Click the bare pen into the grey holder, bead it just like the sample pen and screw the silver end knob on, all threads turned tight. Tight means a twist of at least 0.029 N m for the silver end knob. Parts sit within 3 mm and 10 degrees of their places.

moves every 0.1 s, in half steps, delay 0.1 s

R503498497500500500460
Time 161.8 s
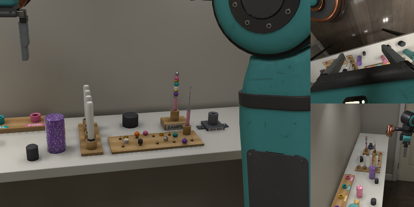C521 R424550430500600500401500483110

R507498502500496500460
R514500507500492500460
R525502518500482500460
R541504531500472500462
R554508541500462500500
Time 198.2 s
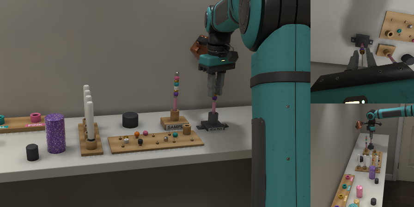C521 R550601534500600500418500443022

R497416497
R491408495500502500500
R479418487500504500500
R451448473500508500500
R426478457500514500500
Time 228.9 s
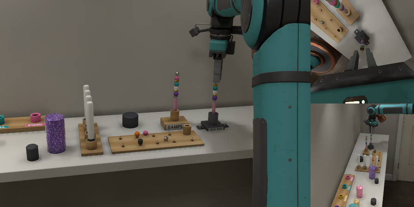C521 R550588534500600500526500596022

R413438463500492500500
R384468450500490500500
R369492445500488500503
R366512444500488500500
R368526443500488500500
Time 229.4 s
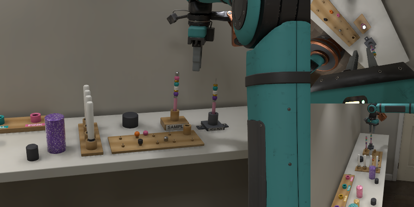C521 R531579526500600500521500598025

R372542445498488501500
R379560447498488501500
R392580454498490501500
R407598460501490502500
R428614469
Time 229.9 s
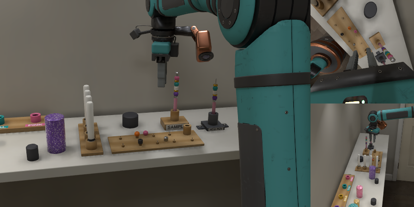C521 R506590516501600500513500599025

R446624475501494502500
R466620484
R481608490
R493580495
R497554497
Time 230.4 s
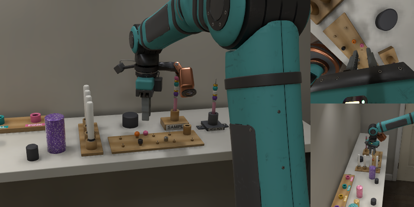C521 R496615512500600500510500600025

R500528497
hold
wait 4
R503498500
hold
hold
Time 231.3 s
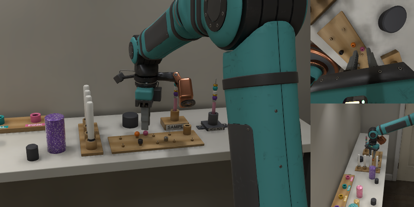C521 R496620512500600500510500600025

hold
R503504497
R503514497
R502522496
R500526497
R500522497
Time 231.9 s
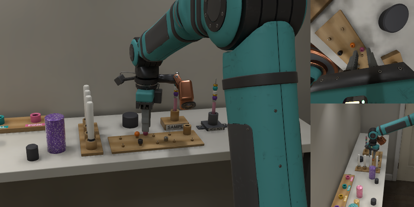C521 R497622512500600500510500600025

R500518500
R502510499
hold
R502500499
R502498499500500500474
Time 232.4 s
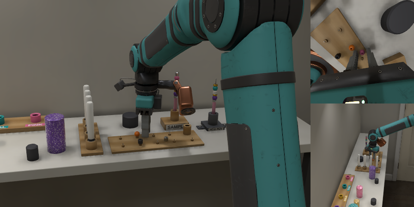C521 R496626511500600500510500600025

hold
hold
hold
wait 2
R502484499
R502468499
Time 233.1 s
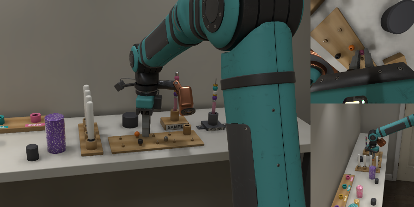C521 R497626512500600500510500600013

R503436500
R507408502
R517384504
R528374508
R544374516
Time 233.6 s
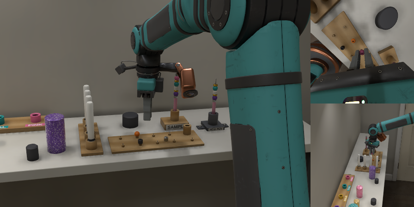C521 R498611512500600500509500600013

R560380523
R578394532
R593408537
R605428543
R615442545
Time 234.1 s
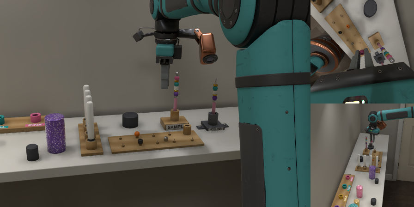C521 R512589518500600500509500600013

R619454547
R622460547
R620468549
R618476548
R602494543
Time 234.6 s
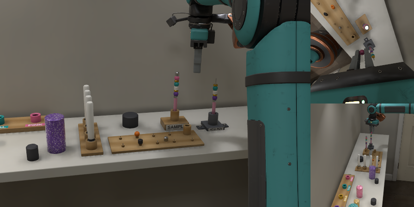C521 R536580528500600500509500600013

R584510532
R552524519
R525524508
R508516501
hold
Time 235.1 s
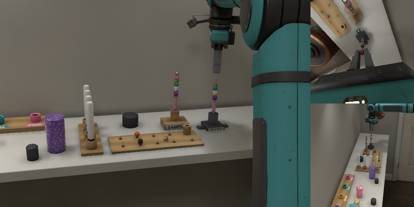C521 R550583534500600500509500600013

hold
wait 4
R496498498
hold
hold
hold
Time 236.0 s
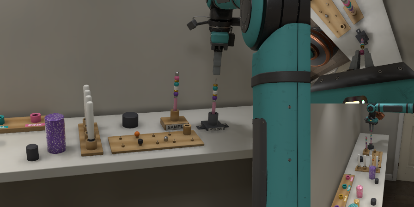C521 R549584534500600500509500600013

hold
R502504499
R503512497
R503520497
R502522499
R500522497
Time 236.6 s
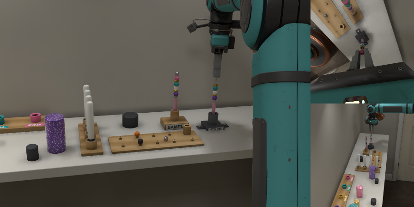C521 R550586534500600500509500600013

R500524497
R499524498
R499520498
R499512498
hold
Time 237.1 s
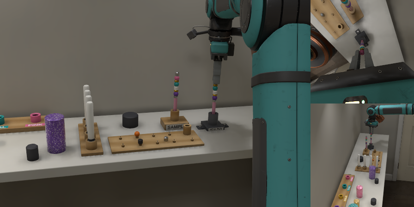C521 R550591534500600500509500600013

hold
hold
R499498498500500500511
hold
hold
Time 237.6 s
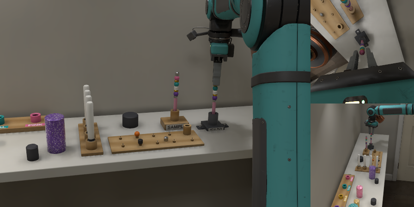C521 R550592534500600500509500600024

hold
R500494497
R500484497
R497470497
R492456494
R482450484
